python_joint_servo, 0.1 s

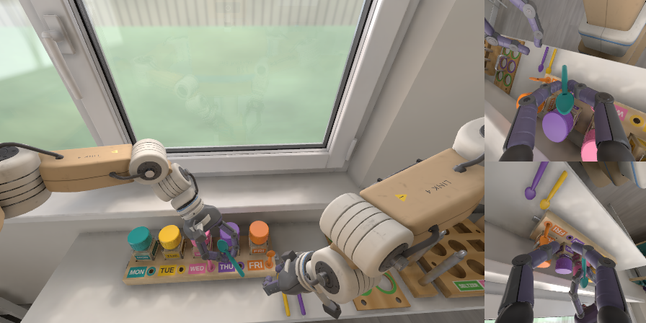R joints 96 12 -110 131 -64 -33 69, 314 -63 156, 33 29 -90, -70 72 -2, 18, tips 0 -17 146, 0 17 146. L joints 85 23 -99 88 -55 24 93, 352 51 159, -28 -54 -80, -46 80 -38, 5, tips 0 10 145, 0 -12 146. Torso joints 531. Base. Camera 107 5 653, 79 4 -61, 5 -100 0
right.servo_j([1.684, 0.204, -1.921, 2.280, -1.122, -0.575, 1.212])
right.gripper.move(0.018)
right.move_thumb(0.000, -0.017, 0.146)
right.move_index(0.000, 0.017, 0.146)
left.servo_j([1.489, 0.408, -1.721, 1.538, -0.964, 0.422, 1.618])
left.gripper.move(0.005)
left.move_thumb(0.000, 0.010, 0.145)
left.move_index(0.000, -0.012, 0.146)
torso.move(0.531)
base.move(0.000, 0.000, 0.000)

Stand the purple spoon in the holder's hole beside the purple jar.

right.servo_j([1.679, 0.272, -1.924, 2.205, -1.153, -0.363, 1.376])
right.gripper.move(0.021)
right.move_thumb(0.000, -0.019, 0.146)
right.move_index(0.000, 0.018, 0.146)
left.servo_j([1.611, 0.519, -1.786, 1.785, -1.021, 0.229, 1.565])
left.gripper.move(0.000)
left.move_thumb(0.000, -0.004, 0.139)
left.move_index(0.000, 0.009, 0.135)
torso.move(0.529)
